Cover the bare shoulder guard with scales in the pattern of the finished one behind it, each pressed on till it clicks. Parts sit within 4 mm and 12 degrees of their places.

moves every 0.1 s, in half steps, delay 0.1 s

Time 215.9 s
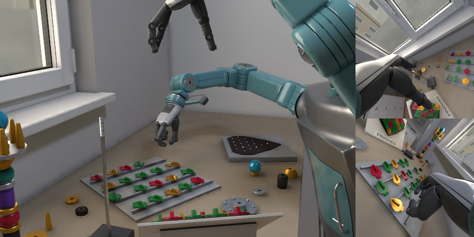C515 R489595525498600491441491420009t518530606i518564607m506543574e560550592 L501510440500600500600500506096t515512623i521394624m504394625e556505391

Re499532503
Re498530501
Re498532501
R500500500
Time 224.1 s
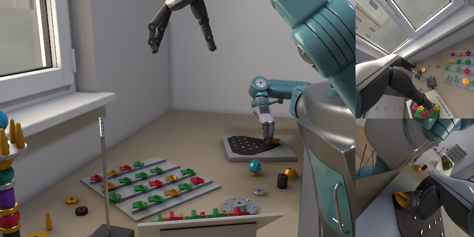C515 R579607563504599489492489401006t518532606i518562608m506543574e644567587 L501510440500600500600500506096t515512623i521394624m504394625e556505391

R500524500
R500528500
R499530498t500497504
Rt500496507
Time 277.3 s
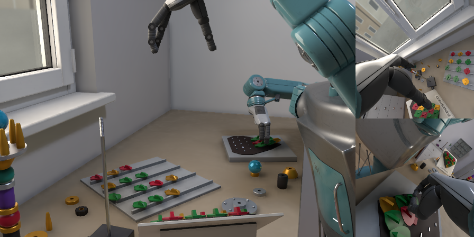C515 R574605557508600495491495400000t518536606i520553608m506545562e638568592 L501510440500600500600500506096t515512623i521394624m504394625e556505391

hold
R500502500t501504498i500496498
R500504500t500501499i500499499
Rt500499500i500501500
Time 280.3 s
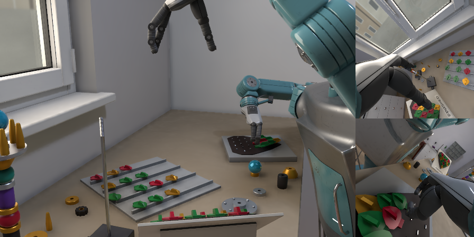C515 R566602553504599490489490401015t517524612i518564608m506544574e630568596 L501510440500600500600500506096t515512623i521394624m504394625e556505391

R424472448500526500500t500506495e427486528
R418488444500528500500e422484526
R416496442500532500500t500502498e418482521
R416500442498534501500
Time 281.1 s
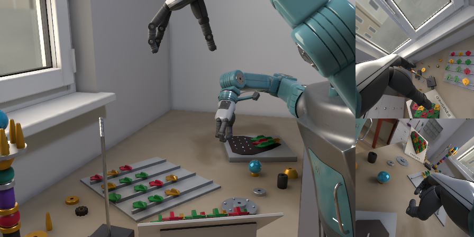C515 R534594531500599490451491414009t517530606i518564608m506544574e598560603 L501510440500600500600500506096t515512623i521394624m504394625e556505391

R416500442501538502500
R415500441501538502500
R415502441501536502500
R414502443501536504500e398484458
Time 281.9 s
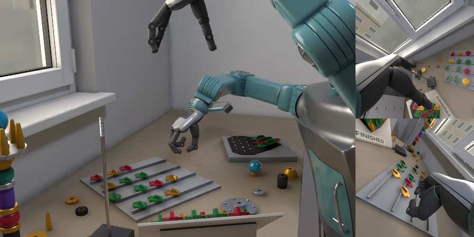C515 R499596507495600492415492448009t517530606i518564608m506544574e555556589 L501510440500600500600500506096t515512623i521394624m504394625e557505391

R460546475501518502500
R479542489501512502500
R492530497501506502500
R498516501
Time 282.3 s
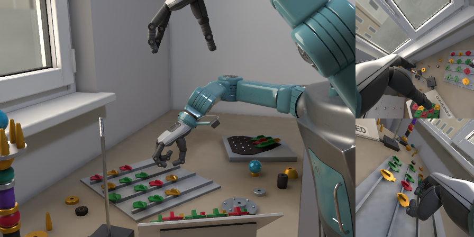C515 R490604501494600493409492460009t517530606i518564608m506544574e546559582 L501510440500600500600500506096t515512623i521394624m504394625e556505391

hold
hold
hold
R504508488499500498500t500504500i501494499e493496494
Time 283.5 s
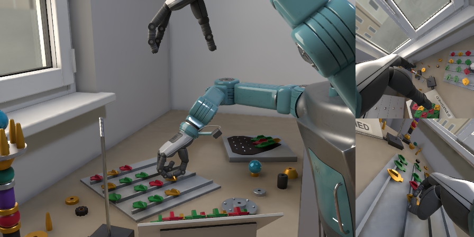C515 R492609496496600492408493461000t517536606i519553608m506544574e543561579 L501510440500600500600500506096t515512623i521394624m504394625e556505391

Rt501501499i501498498m500500499
Rt501503497i501496496m500500497
Rt501505497i501495496
R500498500i501495497m500500497
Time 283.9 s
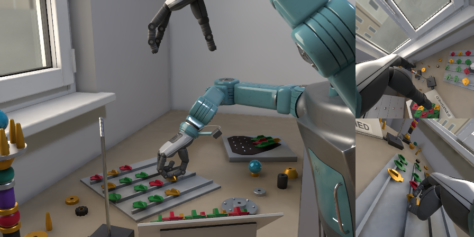C515 R492610496496600492408493460000t518536606i519553607m507544572e543561579 L501510440500600500600500506096t515512623i521394624m504394625e556505391

R500492500t501506498m500500497
R500480500500498500500m500500497
R504462505500496500500m500500497
R509446513500492500500
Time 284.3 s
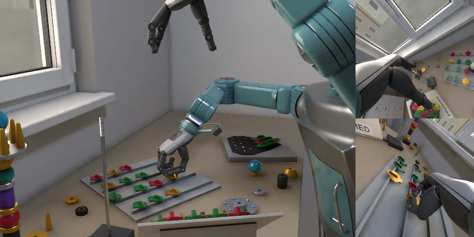C515 R493607496496600492409493460000t518536606i520553608m507544569e543560579 L501510440500600500600500506096t515512623i521394624m504394625e556505391

R527442532499486498500m500500497
R545448551499480498500
R561464569499476498500t500505497m500500497
R570480580499474498500
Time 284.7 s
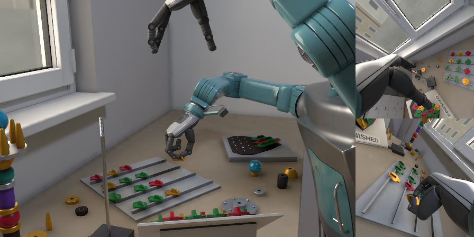C515 R499596504498600492414494450000t518536606i520553608m507544566e550556586 L501510440500600500600500506096t515512623i521394624m504394625e556505391

R575494585499472498500m500501498
R575500585499470498500
R575502585499468498500
R575502585499466498500
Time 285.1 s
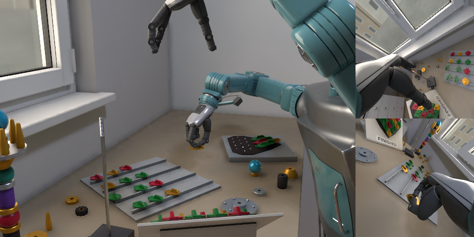C515 R515594522500600491426494433000t518536606i520553608m507545563e573558599 L501510440500600500600500506096t515512623i521394624m504394625e556505391

R575502585500464496500
R574500585500464496500
R574500585500466496500e596516504
R576502586501466497500e588520496
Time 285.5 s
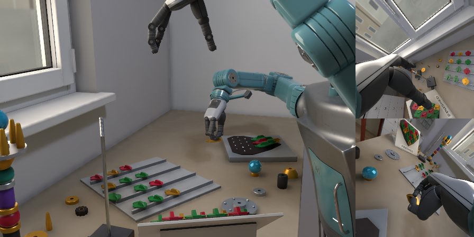C515 R531594539503600491444494417000t518536606i520553608m507545563e596559603 L501510440500600500600500506096t515512623i521394624m504394625e556505391

R576502586499466498500e576522490
R576502586500466496500
R575502585500466496500
R575502585500468496500
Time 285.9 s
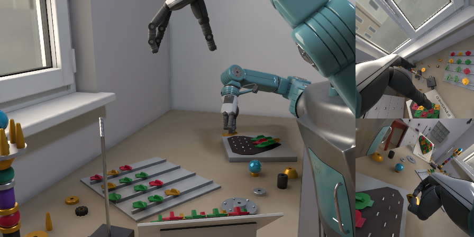C515 R547594557506599492465494406000t518536606i520553608m507545563e614564602 L501510440500600500600500506096t515512623i521394624m504394625e556505391

R576502586501472497500
R574504585501474497500
R566510577503478497500
R557516564502482495500
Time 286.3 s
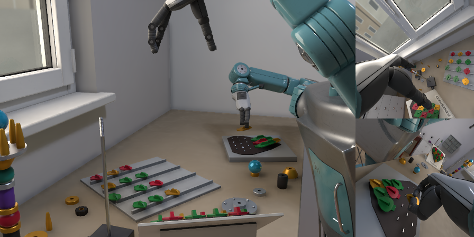C515 R562595574508599492484494401000t518536606i520553608m507545563e625565598 L501510440500600500600500506096t515512623i521394624m504394625e556505391

R535524542e521490492
R517530521501494497500e511488496
R505522509
hold
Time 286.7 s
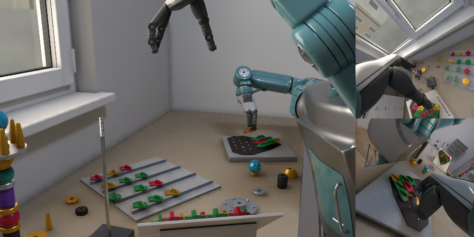C515 R568600581510599493491494401000t518536606i520553608m507545563e630564596 L501510440500600500600500506096t515512623i521394624m504394625e556505391

hold
hold
R499508498503502492500
R499516496505504485500
R499518496504502488500
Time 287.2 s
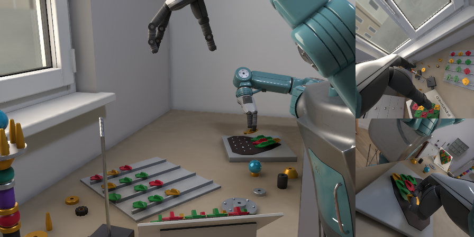C515 R569601581512599494491495401000t518536606i520553608m507545563e629564597 L501510440500600500600500506096t515512623i521394624m504394625e556505391

R499516498
R500512500
R500510500
R500508500
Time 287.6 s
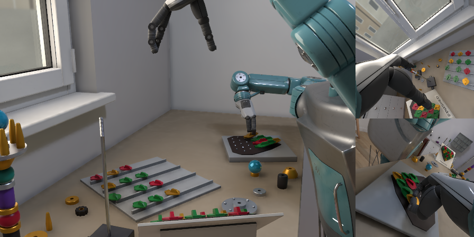C515 R569604581517598496490498401000t518536606i520553608m507545563e628563597 L501510440500600500600500506096t515512623i521394624m504394625e556505391

R503508501
hold
R500502500
hold
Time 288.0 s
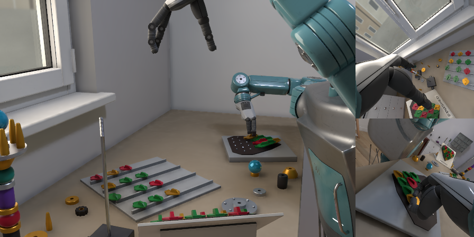C515 R569605581517598496490498401000t518536606i520553608m507545563e628563597 L501510440500600500600500506096t515512623i521394624m504394625e556505391

hold
hold
Rt501503499i500497499
R500502500t499500500i500499500
Rt500499500i500501500
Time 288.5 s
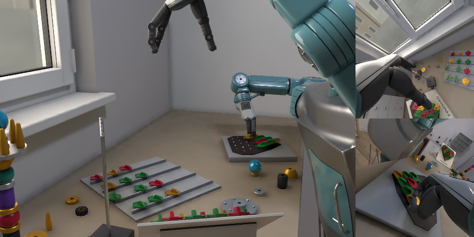C515 R569605581517598496490498401000t518536606i519553608m507545563e628563597 L501510440500600500600500506096t515512623i521394624m504394625e556505391

Rt500498500i500502500
R500500500t500497500i500503500
R498496501t500496501i500503500
R489494500498500505500t500496500i499507500m500499504
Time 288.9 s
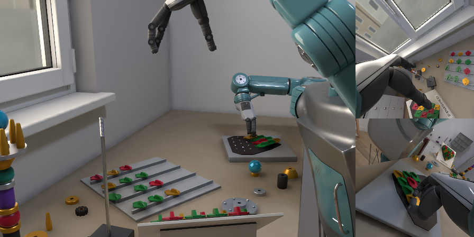C515 R569606581517598496490498401001t517534606i519555608m507545563e628563597 L501510440500600500600500506096t515512623i521394624m504394625e556505391

R478494500495500510500t500498500m500499507
R469498493494500511500m500498507
R466502483494498511500t500501500i499502500m500500506
R476504481494498511500m500500504
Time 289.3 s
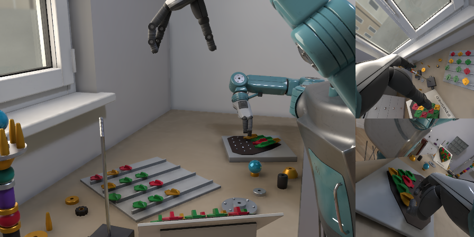C515 R564605580511599493490494401006t517531606i518561608m507543570e627564598 L501510440500600500600500506096t515512623i521394624m504394625e556505391

R489506487494498513500
R498512494495500508500
R501520497m500500501
R500524500e504508499
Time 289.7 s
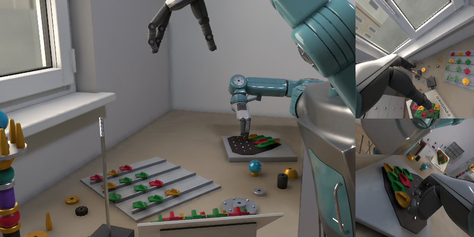C515 R561607577504599489492489401006t517532606i518562608m507543573e626564598 L501510440500600500600500506096t515512623i521394624m504394625e556505391

R500524500e502508499
R500526500
R499528498t500498504
Rt500497505
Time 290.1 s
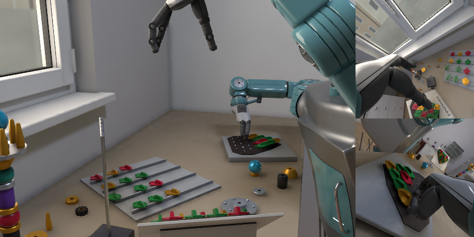C515 R561609578504599489491490401003t518535602i518562608m507543574e627565598 L501510440500600500600500506096t515512623i521394624m504394625e556505391

Rt500496506
R500524496t499495507
Rt499494508
hold
R500510496t499490510i500502500
R500486496t499489511
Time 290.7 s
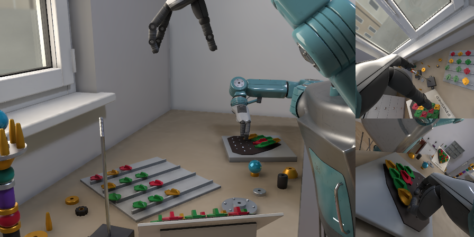C515 R561609578504599490491490401004t518534602i518562608m507543574e626565598 L501510439500600500600500506096t515512623i521394624m504394625e556505391

R493458492497502499500t499489510
R479434484498506501500t499491505
R457432467500510500500t500501497
R433454449500514500500t501506495e449494518
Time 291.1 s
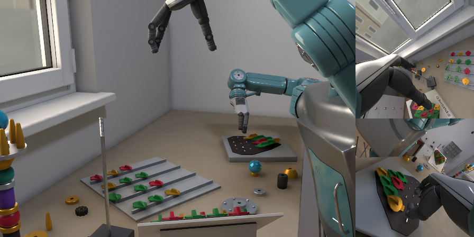C515 R558599575503599489489490401016t517523613i518564608m507543574e625564598 L501510440500600500600500506096t515512623i521394624m504394625e556505391

R417478435500518500500t501506495e436494518
R411492431500520500500t500504497e429494517
R410498432500522500500
R410500432498524501500
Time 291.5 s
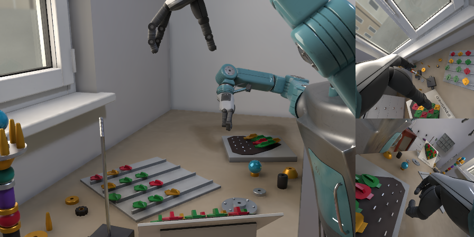C515 R541594562503599490476491403009t518530607i518564608m507543574e612563602 L501510440500600500600500506096t515512623i521394624m504394625e556505391

R409502430499526503500
R409502430501526502500
R409502430501526502500
R410500432501528502500
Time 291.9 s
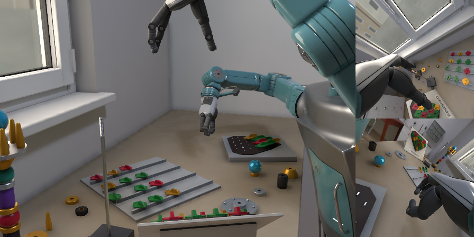C515 R522594548501599490459491409009t517530607i518564608m507543574e595560603 L501510440500600500600500506096t515512623i521394624m504394625e556505391

R410500432501528502500
R410500432501526502500
R407502431501526502500
R407502431501526502500e412486465
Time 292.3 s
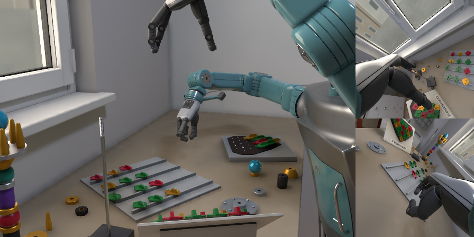C515 R503594534499600490443491418009t517530607i518564608m507543574e576559600 L501510440500600500600500506096t515512623i521394624m504394625e556505391

R408502433501526504500
R408500433501526504500
R410506432501524502500
R410512432501522502500
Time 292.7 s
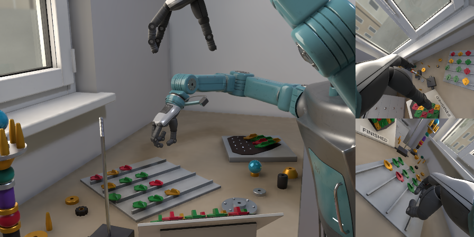C515 R484594519497600491429491430009t517530607i518564608m507543574e557556591 L501510440500600500600500506096t515512623i521394624m504394625e556505391

R417524440501520502500
R433540453501516502500e448502447
R454548469501512502500
R475546486501508502500
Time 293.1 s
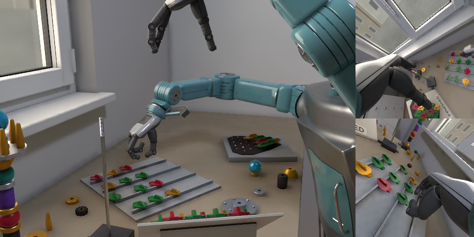C515 R469600507496600491421492439009t517530607i518564608m507543574e542556578 L501510440500600500600500506096t515512623i521394624m504394625e556505391

R490534495501506502500
R498516501
hold
hold
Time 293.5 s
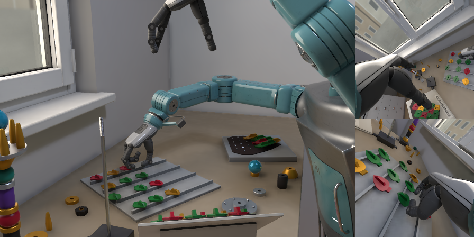C515 R467605506495600492419491442009t517530607i518564608m507543574e540558575 L501510440500600500600500506096t515512623i521394624m504394625e556505391

hold
R507510491497500499500t500501500i500497500
R516518481495500498500t500503500i500495500
R518520480495500498500t500503500i500495500
R514516486497502497500t500503500i501495500
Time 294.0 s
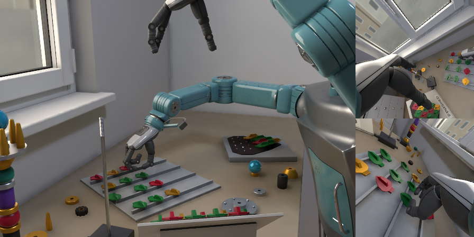C515 R469607504496599490419491442007t517531607i518562608m507543574e540559576 L501510440500600500600500506096t515512623i521394624m504394625e556505391

R508510493t500503500i501494500
R502504495i501494500
Rt500503500i500494500
Ri500496499
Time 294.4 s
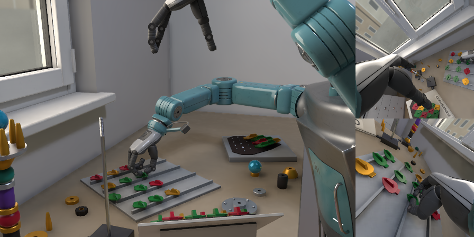C515 R470609502497599489418491443000t517535607i519555608m507543574e540560576 L501510440500600500600500506096t515512623i521394624m504394625e556505391

Rt500498499i500499499
Rt501500498i501498498m500500499
Rt501503497i501496497m500500497
R500496500t501505497i501495497
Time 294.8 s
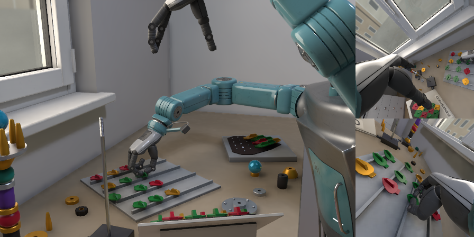C515 R470609502497599489418491443000t518534606i519553608m507543574e540560575 L501510440500600500600500506096t515512623i521394624m504394625e556505391

R500488500t500505498m500500497
R503472501500498500500t500505498i501495498m500500497
R507456506500496500500m500500497
R521446515500492500500m500500497
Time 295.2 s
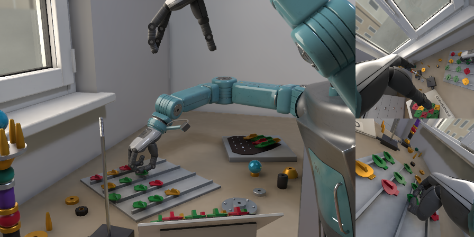C515 R471607502497599489419491442000t518535606i519552608m507543570e540559576 L501510440500600500600500506096t515512623i521394624m504394625e556505391

R542444531500488500500t500506498i500494497m500500497
R563456546499484498500
R577472556499482498500i501494497m500500497e566494560
R586488561501480497500e575500561
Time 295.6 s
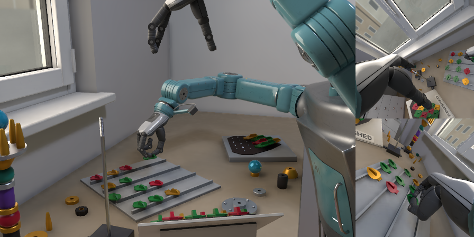C515 R479596508498599488424491436000t517535606i519552608m507544566e547556582 L501510440500600500600500506096t515512623i521394624m504394625e556505391

R588496562501478497500e580506557
R588500562501476497500t501506497i501494496m500501498e584506551
R589500564501476497500e586510544
R591500564501476497500
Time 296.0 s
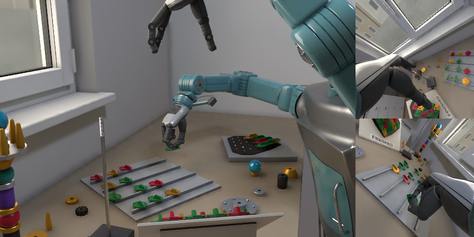C515 R497594521500599489434492425000t517535606i519552608m507544564e563556594 L501510440500600500600500506096t515512623i521394624m504394625e556505391

R588504562500474496500
R588502562500474496500
R589502564501474497500
R589502564501474497500
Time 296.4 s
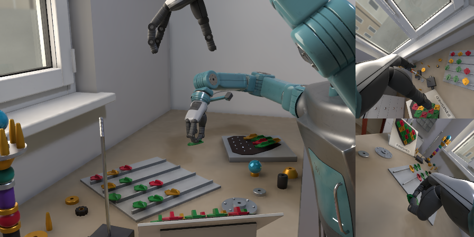C515 R515594534503599489448493415000t517535606i519552608m507545563e582559601 L501511440500600500600500506096t515512623i521394624m504394625e556505391

R588502562501474497500
R588502562501474497500e582512503
R589502564500474496500e580514497
R589500564500476496500e576516492
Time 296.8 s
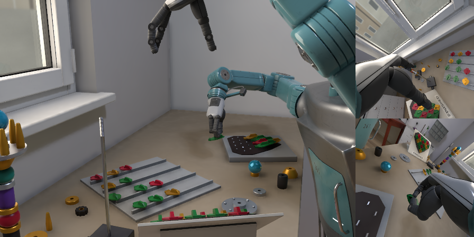C515 R531595545505599491462493408000t517535606i519552608m507545563e601560603 L501510440500600500600500506096t515512623i521394624m504394625e556505391

R589500564501478497500
R589502564501478497500
R587504565501480497500
R583508560501484497500
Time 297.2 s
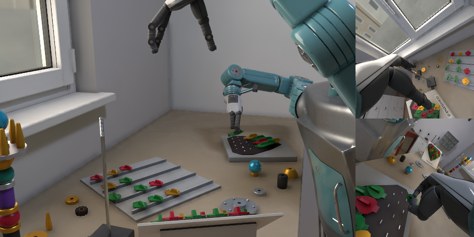C515 R552595560507599492480494402000t517535606i519552608m507545563e618563601 L501510440500600500600500506096t515512623i521394624m504394625e556505391

R574512553501486497500e558514478
R554518539501490497500
R528528522501494497500
R512526508
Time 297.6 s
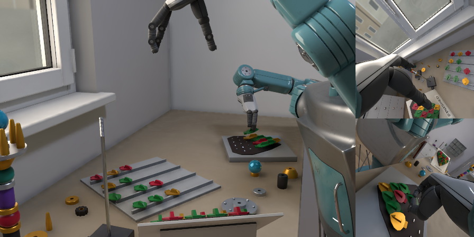C515 R566596570509599493489494401000t517535606i519552608m507545563e630566596 L501510440500600500600500506096t515512623i521394624m504394625e556505391

R503514503
hold
hold
R499506498
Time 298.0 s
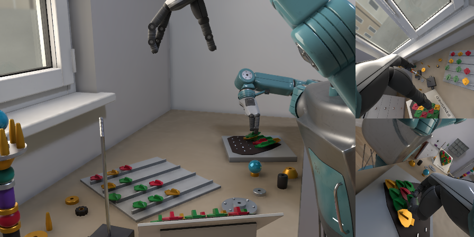C515 R569600572510599494491494401000t517535606i519552608m507545563e631566596 L501510440500600500600500506096t515512623i521394624m504394625e556505391

R499512496
R499516496
R499516498
R500514500
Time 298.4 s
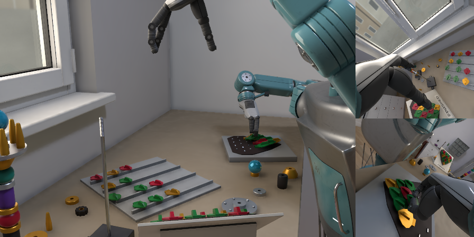C515 R568603571510599494491494401000t517535606i519552608m507545563e631566596 L501510440500600500600500506096t515512623i521394624m504394625e556505391

R500510500
R500508500
R500506500
R500504500
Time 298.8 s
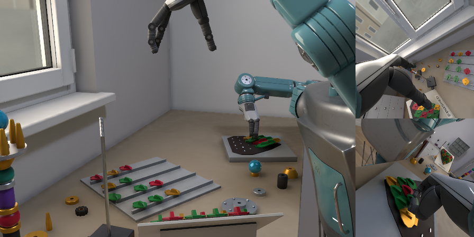C515 R569605571510599494491495401000t517535606i519552608m507545563e632566595 L501510440500600500600500506096t515512623i521394624m504394625e556505391

hold
hold
hold
R501502502t501503499i501497498
Rt501500500i500499500
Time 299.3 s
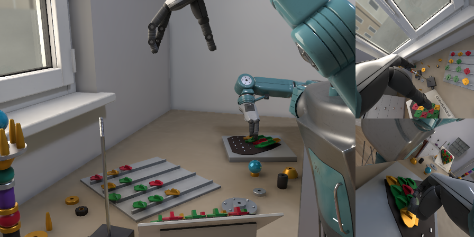C515 R569605571510599494491494401000t518535606i519552608m507545563e632566595 L501510440500600500600500506096t515512623i521394624m504394625e556505391

R500502500t500499500i500501500
Rt500498500i500502500
R500500500t500497500i500503500
R498498501t500496500i500503500
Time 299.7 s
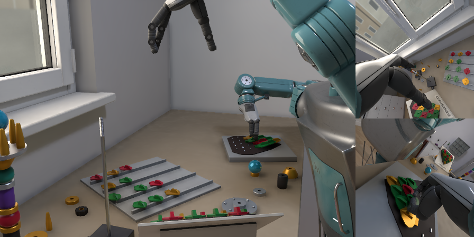C515 R569605571510599494491495401000t518535606i519553608m507545563e632566595 L501510440500600500600500506096t515512623i521394624m504394625e556505391

R490496502498500501500t500492501i499509500m500499504
R479496502497500503500t500491501m500498507
R470500494496498506500t499492501i499505499m500498507
R465504486494498507500t499495500m499500506e472508511
